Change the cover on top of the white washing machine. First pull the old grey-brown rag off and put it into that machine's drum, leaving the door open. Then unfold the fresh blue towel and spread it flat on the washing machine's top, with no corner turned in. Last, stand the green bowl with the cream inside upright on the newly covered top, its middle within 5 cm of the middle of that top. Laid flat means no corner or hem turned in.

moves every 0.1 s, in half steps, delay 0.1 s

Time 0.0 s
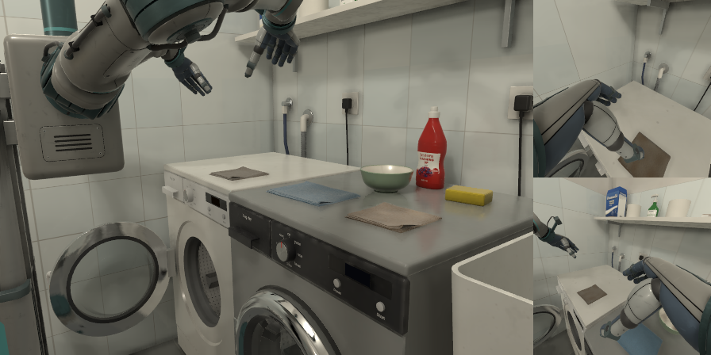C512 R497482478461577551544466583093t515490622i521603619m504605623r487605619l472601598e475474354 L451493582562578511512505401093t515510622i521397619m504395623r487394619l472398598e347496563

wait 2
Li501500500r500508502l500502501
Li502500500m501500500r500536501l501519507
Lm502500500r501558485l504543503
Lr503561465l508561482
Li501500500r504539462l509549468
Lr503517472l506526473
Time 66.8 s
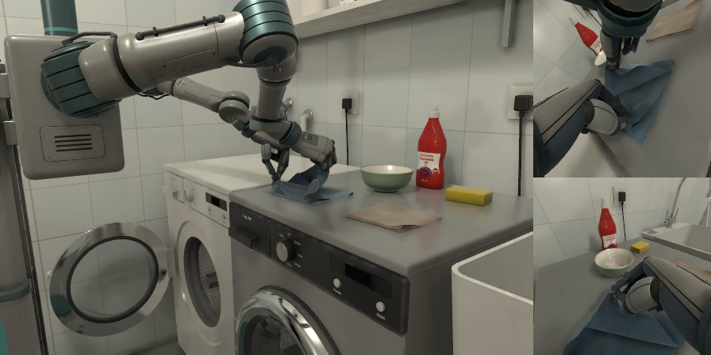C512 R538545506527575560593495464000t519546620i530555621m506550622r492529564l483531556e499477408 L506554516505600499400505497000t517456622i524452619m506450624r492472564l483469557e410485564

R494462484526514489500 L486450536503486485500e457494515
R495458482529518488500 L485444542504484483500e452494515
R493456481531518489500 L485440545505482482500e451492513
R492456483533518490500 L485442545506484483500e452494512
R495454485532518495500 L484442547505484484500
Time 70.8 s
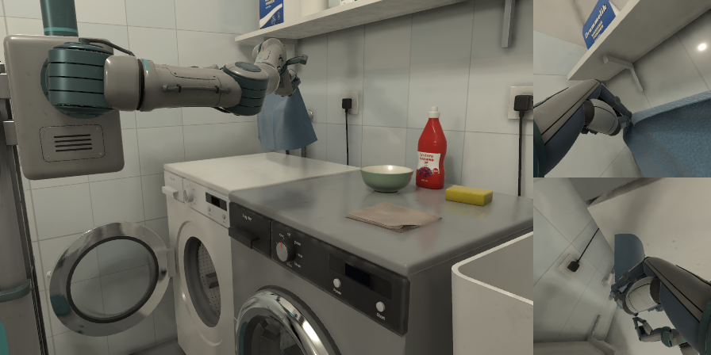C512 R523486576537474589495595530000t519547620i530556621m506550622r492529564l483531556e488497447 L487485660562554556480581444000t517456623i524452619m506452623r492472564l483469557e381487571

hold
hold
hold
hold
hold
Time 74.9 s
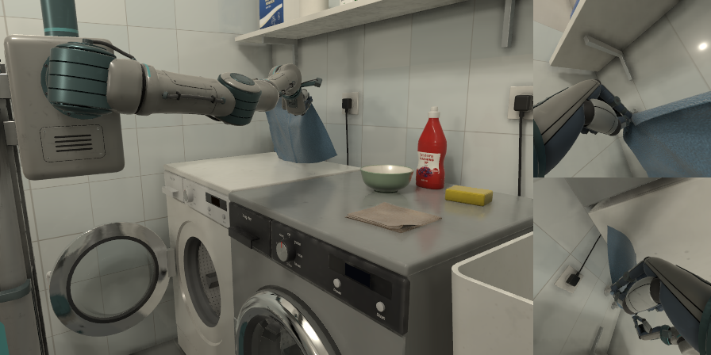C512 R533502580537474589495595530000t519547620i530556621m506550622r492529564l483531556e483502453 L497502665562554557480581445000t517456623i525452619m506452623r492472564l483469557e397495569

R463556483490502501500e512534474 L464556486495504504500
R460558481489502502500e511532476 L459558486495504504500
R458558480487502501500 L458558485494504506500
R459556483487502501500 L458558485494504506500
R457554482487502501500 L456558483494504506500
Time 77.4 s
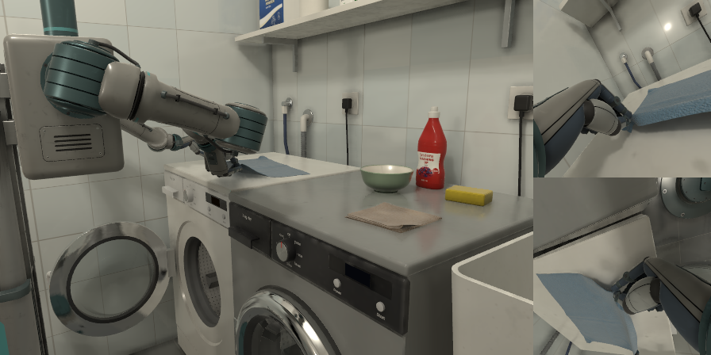C512 R474553555545520587490598482000t519547620i530556621m506549622r492529564l483531556e487517442 L439557641556576534455562436000t517456622i525452619m506452623r492472564l483469557e345493562

hold
hold
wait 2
Rt500521488i491484494m499490494r499500500l500500502 Lt502474485i496509496m498513492r500499500l500500502
Rt498505496i493495498m500502498r499501506l501499505 Lt500491494i499498501m500497499r500500503l500499504
Rt496486501i495508501m501514501l500500509 Lt498512499i499483504m501484500r499498509l500499511
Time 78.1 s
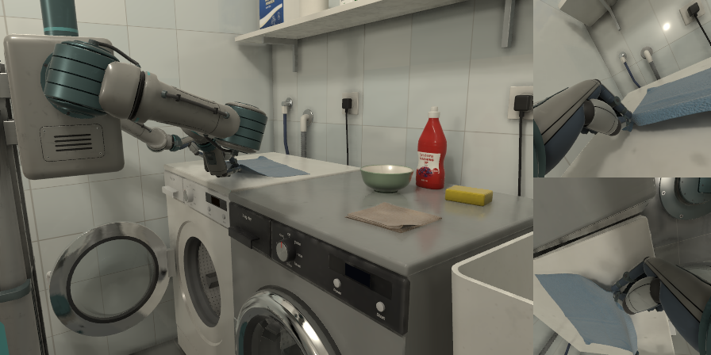C512 R474553555544521587490598481000t519546620i530555621m505549621r492529564l483531557e486516443 L438557640556576534454562436000t517456622i525452619m506452623r492471564l483469557e344493562

Rt497478502i495514502m502519502r499502512l499501512 Lt497520500i498478504m500480500r499499508l500500508
R500500500t496476503i497514501m502521502 Lt497521501i499481503m500480500l500500506
Rt499487502i498509501m501511501 Lt499512500m499490499r500499503
Rt500496500i499503500m500504500r500501502 Lt500503500i500497500m500497500r500499503l500499502
Rl501501502 Lr500499503l500499502
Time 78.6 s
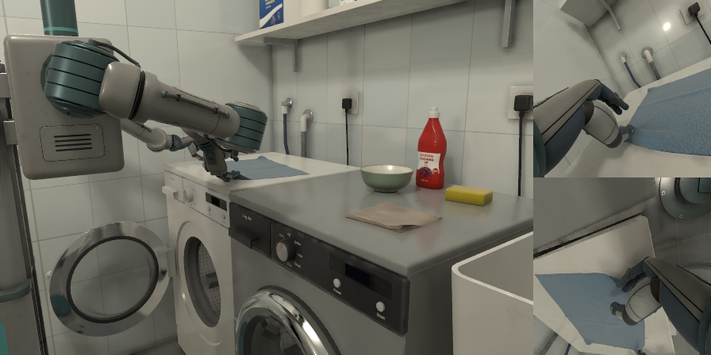C512 R474553555545521587490598481031t515524622i524570623m507570623r491531578l482531569e486516443 L438557641556576534454562436031t514476622i524430624m506429623r492470574l482469566e344493562

Rt500501500i500499500 Li499501499m500501500r500499503l500499502
Ll500500504
Ll500500503
hold
hold
R499500494 L497498498
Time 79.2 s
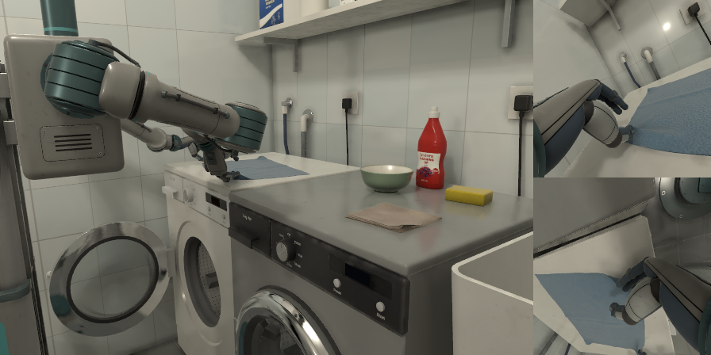C512 R474553555545521587490598481031t515525622i523570623m506570623r491532579l482532570e486516443 L438557640556576534454562436030t515475622i523430623m506430623r492468578l482468570e344493562

R496498488e502502497 L494494498e497490498
R494496477e507504485 L488490497e494486494
R492494468 L484490495
R492494464 L483486494
R490494465 L481486493
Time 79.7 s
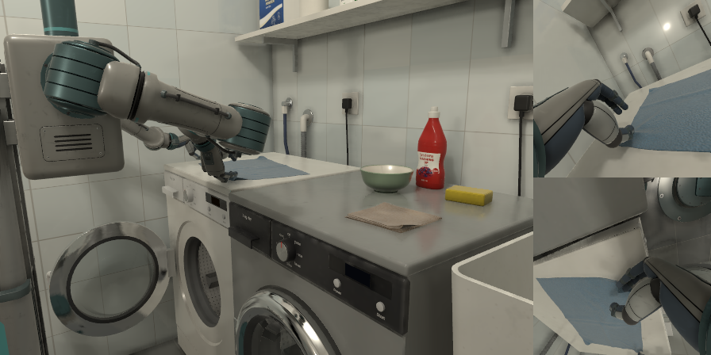C512 R472552549544521587490598481031t515525622i523570623m506570623r491532579l482532570e488517440 L435555640556576534454562436030t515475622i523430623m506430623r492468578l482468570e343491561

R490494465 L480486494
R490494467 L482488495
R492494476 L488492497
R496498483 L492494497
hold
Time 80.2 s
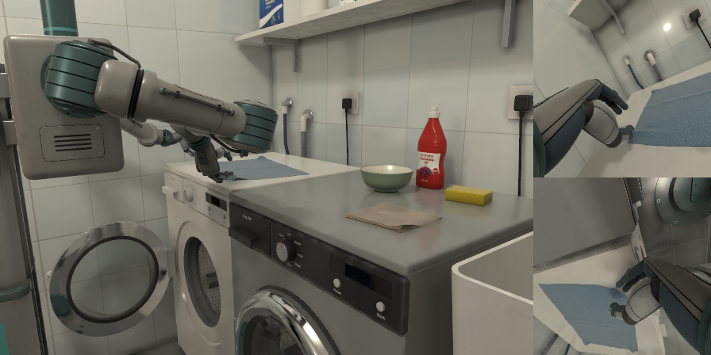C512 R470551541544521587490598481031t515525622i523570623m506570623r491532579l482532570e491515434 L431552638556576534454562436030t515475622i523430623m506430623r492468578l482468570e339488558

R500500500
hold
hold
hold
Le495504497
Le490512493
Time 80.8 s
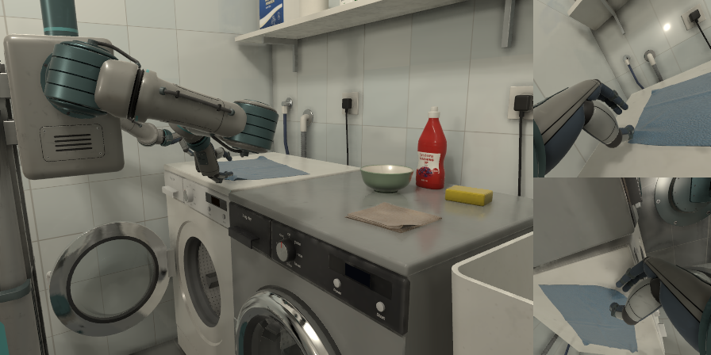C512 R470551541545521587490598481031t515525622i523570623m506570623r491532579l482532570e492515433 L431552638556576534454562436030t515475622i523430623m506430623r492468578l482468570e338487558

L499498502e489522495
Le487524494
hold
Re500502500 Le492520495
Le491524492
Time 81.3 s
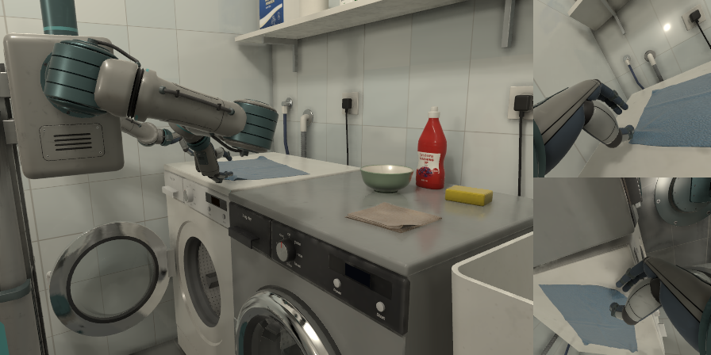C512 R470551541544521587490598481031t515525622i523570623m506570623r491532579l482532570e492515433 L431552638556576534454562436030t515475622i523430623m506430623r492468578l482468570e336492556

Re499502502 Le491526492
L500500500e493524493
Le490526489
Le492528490
Le494526491
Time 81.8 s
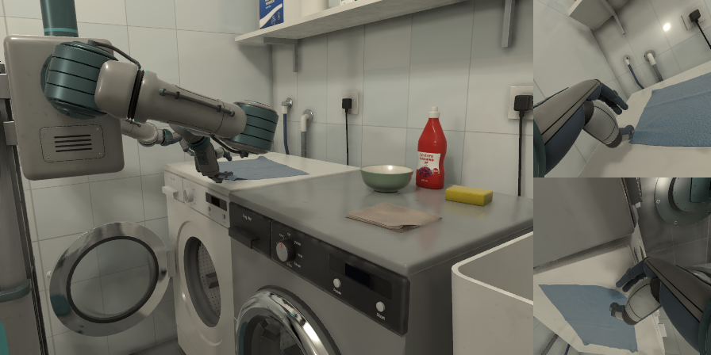C512 R470551541544521587490598481031t515525622i523570623m506570623r491532579l482532570e492516433 L431552638556576534454562436030t515475622i523430623m506430623r492468578l482468570e334499554

L500500500e494524491
R502498497 L502498497t500495500i500504500m500505500e495522492
R506494487496500495500 L509496487501506503500e495518492
R514492475491498492500 L517496473500514504500t500495500i500504500m500505500
R523486460486496489500 L532492454499524509500t500496500i500504500m500505500
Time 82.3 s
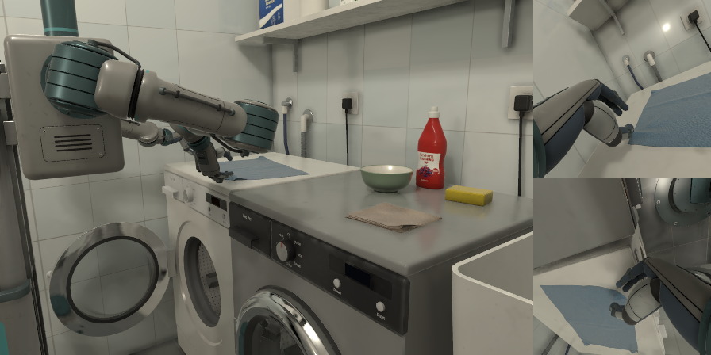C512 R470550539545521587492598480031t515525622i523570623m506570623r491532579l482532570e492515433 L432552637556576533453561437023t515472622i523433623m506433623r492468578l482468570e332505552

R529480447482496484500 L543490437500532512500t500496500i500504500m500505500
R534478441480496483500 L547490431499536513500t500496500i500504500m500505500
R535478439480496483500 L548490429497536512500t500496500i500505499m500505500
R534480441479496481500 L549490432497534512500t500496500i500504499m500505500
R535478442479496481500 L549490432499534513500t500496500i500504499m500505500
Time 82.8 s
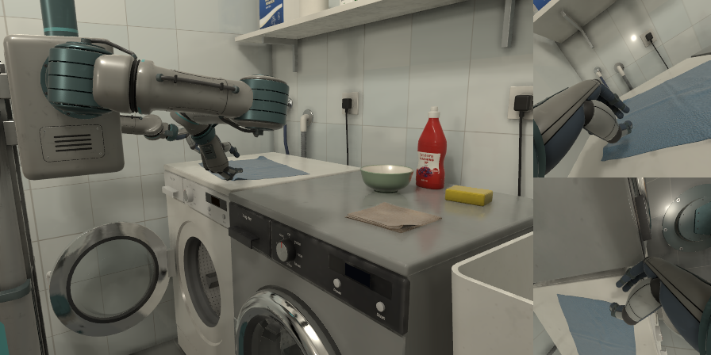C512 R478546525545528585507593465031t515525622i523570623m506570623r491532579l482532570e498503425 L443550620554582516431555453011t515466622i523439623m506441623r492468578l482468570e333511551

R536478440479496481500 L550490430499536513500t500496500i500501500m500505500
R535478439479496481500 L551494428499536513500t500496500i500499500m500505500
R534478441479496481500 L550500430497536512500t500496500i500499500
R532478442479496481500 L549506432498536511500t500496500
R532478442478496483500e501462458 L549510432498536511500t500496500
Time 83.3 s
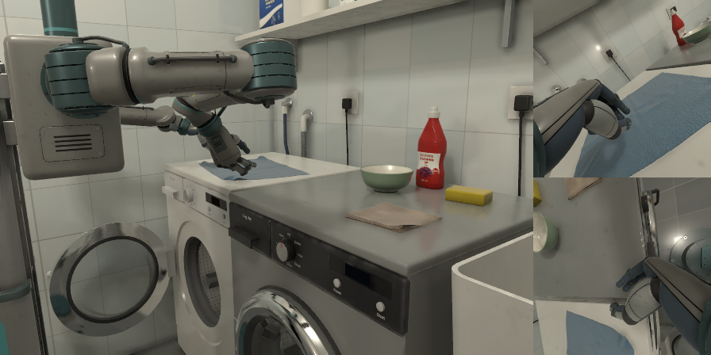C512 R487540509547536580525582448031t515525622i523570623m506570623r491532579l482532570e500490414 L456548600546589497413544478001t515460622i523441622m506448623r492468578l482468570e339506557

R534480441479496484500 L549512432499536513500i500499501
R534480441480496483500 L550512430499534513500
R534478441479496481500 L551512428499534513500
R534478441479496481500 L551514428499536513500i500502500
R531480444480496483500 L548516433497534512500i500504499
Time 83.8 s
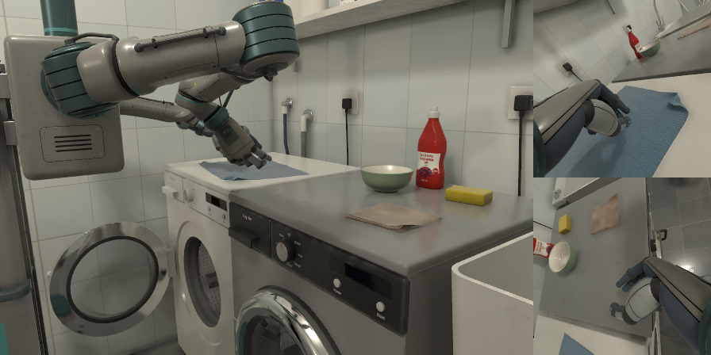C512 R496534492550544575540565435031t515525622i523570623m506570623r491532579l482532570e499479402 L470552581532593483406533508000t515458622i523440622m506448623r492468578l482468570e354495566

R526484452484496485500 L538520441498526511500i500504499
R520488465488498490500 L527524451498520506500i500504499
R510492485494500494500 L510530466499510502500i500502500
R502496497 L497532475i500502500
L490526475500500500500i500503499
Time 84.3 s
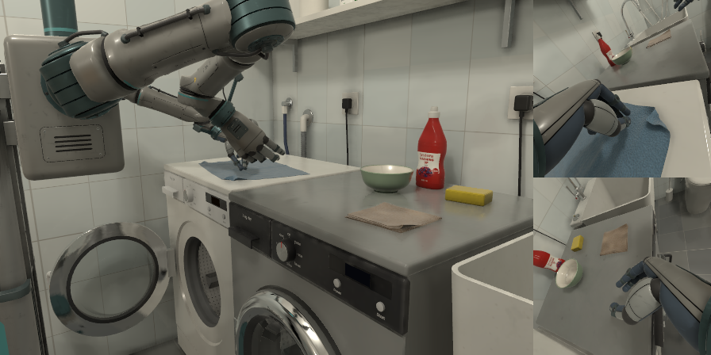C512 R503530481553547571549551429031t515525622i523570623m506570623r491532579l482532570e496473393 L478558566519595476408526529000t515458622i523445621m506448623r492468578l482468570e370487570

L489516474t500495498i500501500m500503499r500500499
L487506468t501484493i499506498m499509496r500501496l501500498
L487500465t502483492m499509495l502501496
L487500465t502482492i498507498m499510495r500501496
L487500468t504472483i497513495m499515491r500501496l501501496
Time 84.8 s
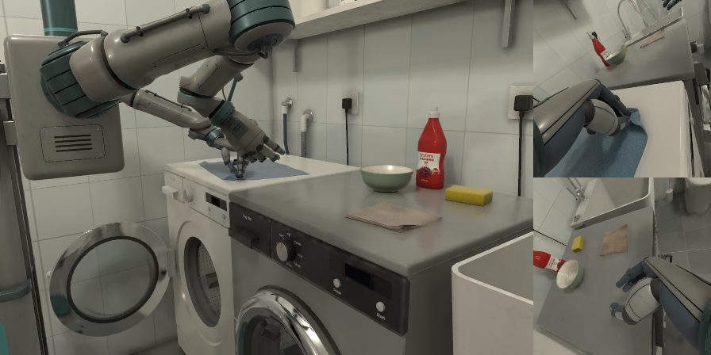C512 R503530481554547570549551429031t515525622i523570623m506570623r491532579l482532570e496473393 L475562558520595476408526529000t516455621i524447621m506450623r492469576l483468568e367488570

L488500466t505469480i496515494m498517490r500501496l501501496
L487502465t505469480i496515494m498517490r500501496l501501496
L487498465r500501496l501500496
L488492466i498516493r500501496l501500497
L489480469t505469480r500501496l501500497
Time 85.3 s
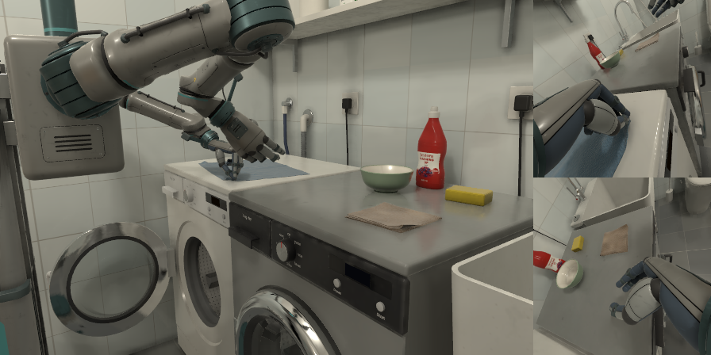C512 R503530481554547570549551429031t515525622i523570623m506570623r491532579l482532570e496473393 L472562549520595476408526529000t516453621i523447620m506453621r492470571l484470562e362489569

L490472472r500501496l500500498e481502493
L491472477t504470481m498514492r500501496l500500498
L493480486t504477484r500500496l500499499
Lt504477485l500499499
L500498500t499511504i498496501m501490504r499499499l500499502
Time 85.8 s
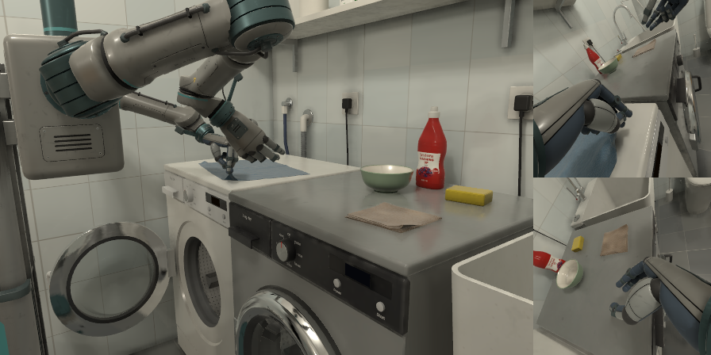C512 R503530481554547570549551429031t515525622i523570623m506570623r491532579l482532570e496473393 L470556542520595476408526529000t516445617i526451620m505459619r492472566l483470558e357491567

Lr499499504l500500507
L500500500t499510504r499498508l500499510
Lt500501500i498504499m500496502r500499505l500500506
Li499504499m499496502r500501496l501500497
Lt499507502i500501500m499494504r500501496l501500496
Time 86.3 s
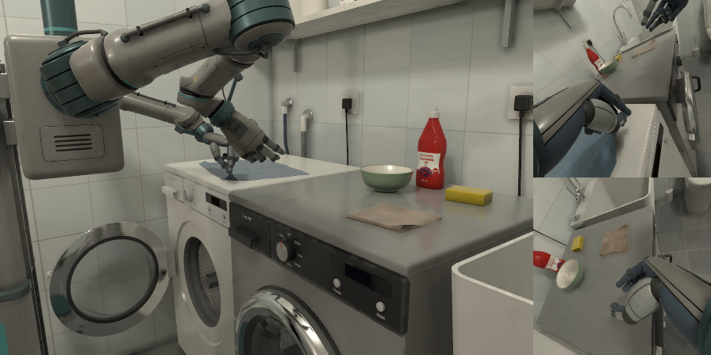C512 R503530481554547570549551429031t515525622i523570623m506570623r491532579l482532570e496473393 L469555542520595476408526529000t515446618i525446621m505457619r491470573l483469564e357491567

Lt499508502m499493504l501500499
Lt499509502i501499500r500499502l500499504
Lt499508502r500499503l500499506
Lt498507502m499493504
Lm498493504
Lr500500499l500500501
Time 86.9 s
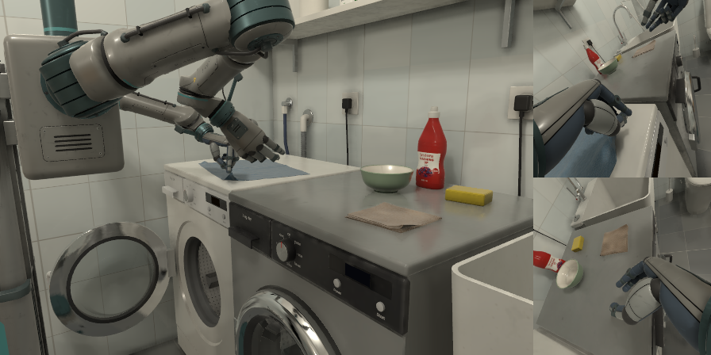C512 R503530481554547570549551429031t515525622i523570623m506570623r491532579l482532570e496473393 L469555542520595476408526529000t515448617i526447621m505458619r492470573l483468565e357491567

Lm498492505
Lr500500498l501500500
Li501498501
Lt497507502
Lm497492505
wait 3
Li501498500
hold
Lt498506502
Lr500501498
L500498500i500501500l501500500
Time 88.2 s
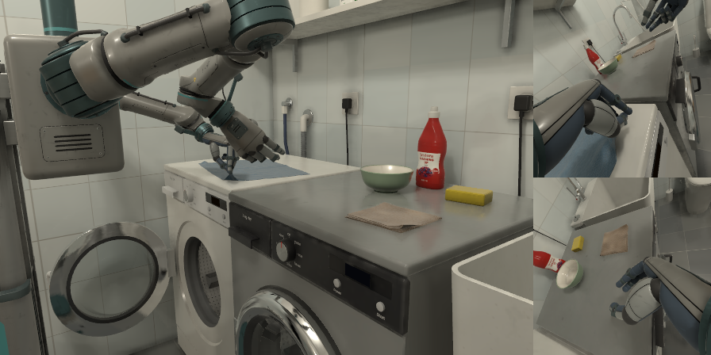C512 R503530481554547570549551429031t515525622i523570623m506570623r491532579l482532570e496473393 L469555542520595476408526529000t515451618i527445621m502453623r492470573l483469565e357491567

L501494503501494503500t498508501i500498500m499494501r499500500l500500501
L503490507500488504500t498515502i500493501m499489501r499499503l500500504
L506482513501478506500t499518502i499488502m499485501r500500504
L506476516503470507500t500514502i499490502m500487501r500499504l500500504
L509476520503466507500m501492499r500499503l500499502
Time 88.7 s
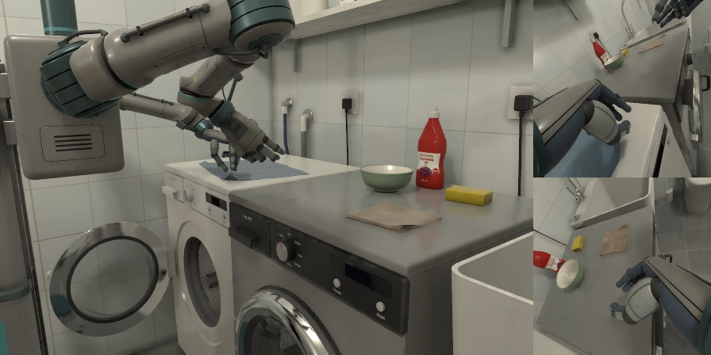C512 R503530481554547570549551429031t515525622i523570623m506570623r491532579l482532570e496473393 L470552544519596479404523517015t513468620i527437623m501439625r492470576l482469568e355492567

L509482523502464508500t501502501i498498500m502497499l500499502
L509488530502462508500
L508496532502462508500m502500499l500499502
L508500532500464507500i499500500
L508500532500466507500t501499500m502500499
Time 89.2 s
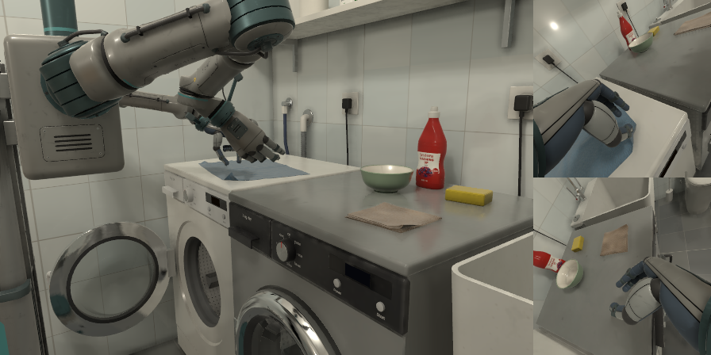C512 R503530481554547570549551429031t515525622i523570623m506570623r491532579l482532570e496473393 L472549552518598487402516484023t514472621i525433623m503434624r491468579l482468570e355493567

L509500534502464508500m502500500
L509498534503464507500
L508498532503464507500i499501500m501500500
L508500532502464508500t501500501
L508504529502464508500
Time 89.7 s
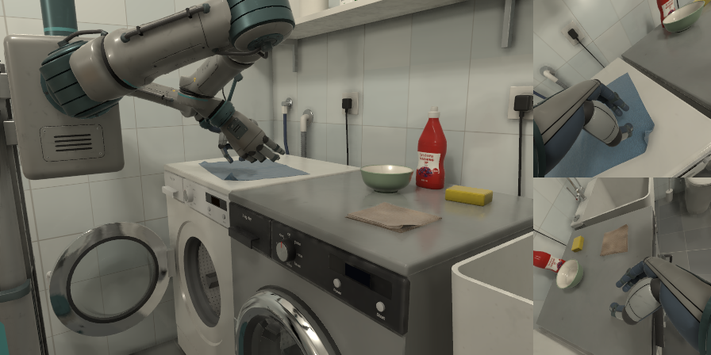C512 R503530481554547570549551429031t515525622i523570623m506570623r491532579l482532570e496473393 L474549561514599494412510453022t514471621i524434623m506434623r491468579l482468571e362481568

L506508523502464508500
L505512515502464508500
L503518507502464508500
L504522505502464508500
L503522502502464508500
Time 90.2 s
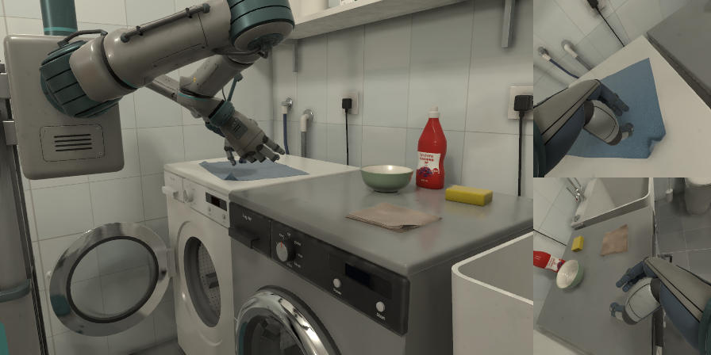C512 R503530481554547570549551429031t515525622i523570623m506570623r491532579l482532570e496473393 L476552566508600499432505427022t515471622i523434623m506434623r491468579l482468571e375470567

L503524499503468507500e558484492
L499526497501474506500e550492492
L495528490501484503500e537496495
L492528483
L491520477500498500500
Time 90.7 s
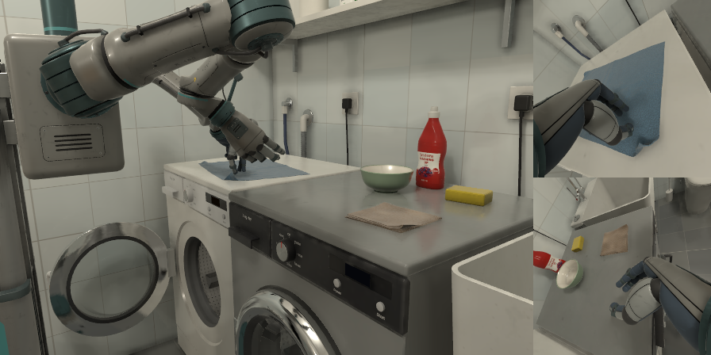C512 R503530481554547570549551429031t515525622i523570623m506570623r491532579l482532570e496472393 L475559565503600502451503413022t515471622i523434623m506434623r491468579l482468571e390465565

L489512474
L489506474
L487504472
L489502474
L489502474
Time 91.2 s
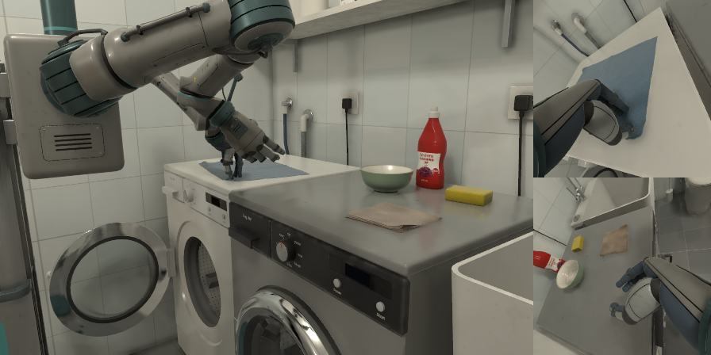C512 R503530481554547570549551429031t515525622i523570623m506570623r491532579l482532570e497472393 L472562558503600502451503413022t515471622i523434623m506434623r491468579l482468571e392465564

L491504480
L496508488
L499508494
L498508499
hold
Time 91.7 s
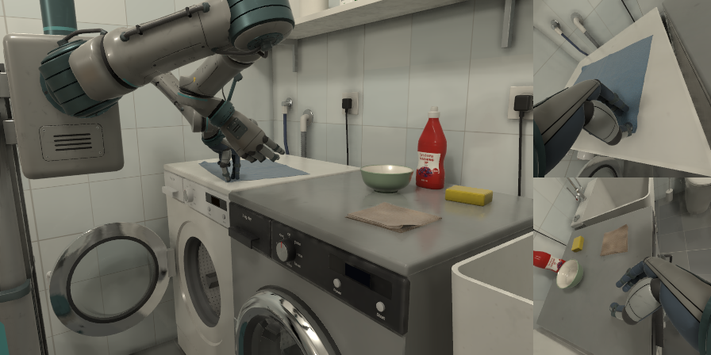C512 R503530481554547570549551429031t515525622i523570623m506570623r491532579l482532570e497472393 L471563554504600502451503413020t515470622i523434623m506434623r491468579l482468571e394464564

hold
L501504503t500497501i500508499m500506500
L501502503
L501502506t500496500m500506500
L503502507t501499499i501500500m500501499
L503502507t502486495i499505499m500507497r500501497l501500499
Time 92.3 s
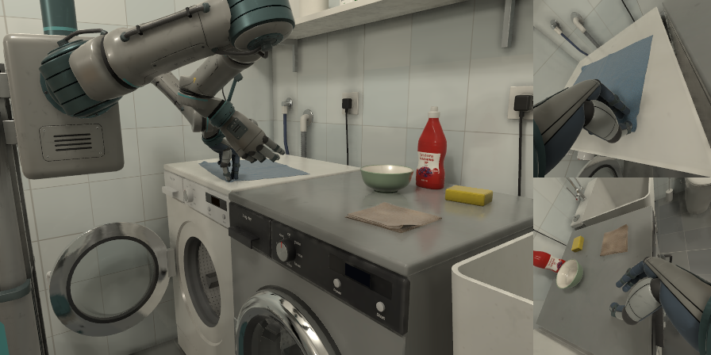C512 R503530481554547570549551429031t515525622i523570623m506570623r491532579l482532570e497472393 L471562554503600501451503413010t515466622i523442622m506440623r491468579l482468571e394464564

L501502506t503476489i498511496m500512494r500501496l501501496
Lt504473487i497514495m499514493l502501496
Lt502484492m499509496r500501496l502501496
Lt502489495i499508497m500505498r500501496l502501496
L502500501r500501496l501501496
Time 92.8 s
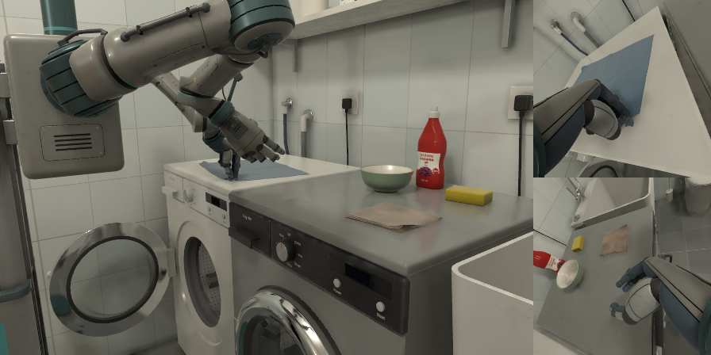C512 R503530481554547570549551429031t515525622i523570623m506570623r491532579l482532570e497472393 L471563555503600502451503413000t516453617i522446621m505449619r492470575l483469566e393465564

Lt502491496i499507498m500503499r500501496l501501496
Lt501493497i499506498m500502499r500501496l501501496
Lt501494498m500503499r500501496
Lt500498500i500505499m500501501
L498498499t500500501i500502500m500499501l500499501
Lt500508502i500495501m500493502r500499503l500498506
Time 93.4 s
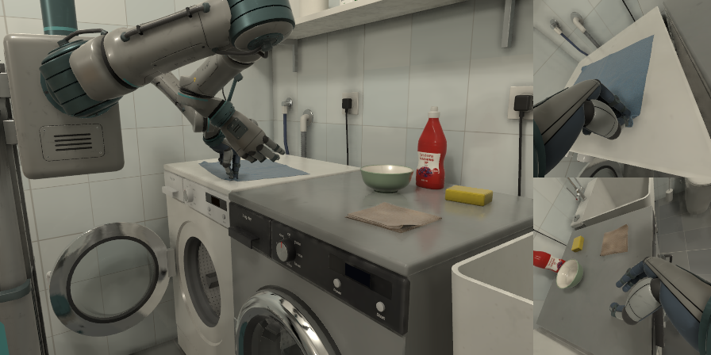C512 R503530481554547570549551429031t515525622i523570623m506570623r491532579l482532570e497472393 L471563555503600502451503413000t516454618i523446621m506448620r492471569l484471559e394465564

L499498497t499514503i500490502m501488502r500500505l499499506
L499500494t499515503i500490502m501488502r499498508l499498510
L499500494i500492501r499498505
L498500496i500496500r500499502l499499505
L498500496t500503500r500499501
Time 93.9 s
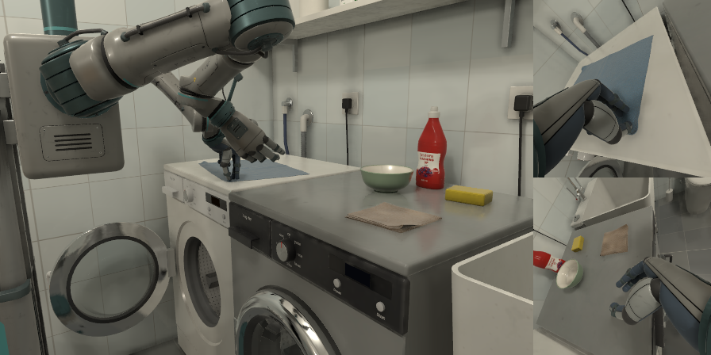C512 R503530481554547570549551429031t515525622i523570623m506570623r491532579l482532570e497472393 L471562554503600502451503413018t515468622i524436623m507435623r491469577l483469568e394464564

Ll500499501
L498496499l500499501
L500492500
L500482500e488498500
L502470501e481494500
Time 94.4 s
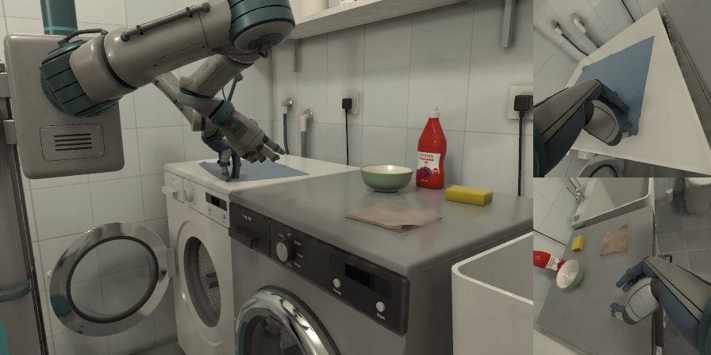C512 R503530481554547570549551429031t515525622i523570623m506570623r491532579l482532570e497472393 L471562554503600502451503413022t515471622i524434623m507434623r491468579l482468570e393464564

L502462504e479490499
L503460507e478488498
L501472506
L501488503
hold
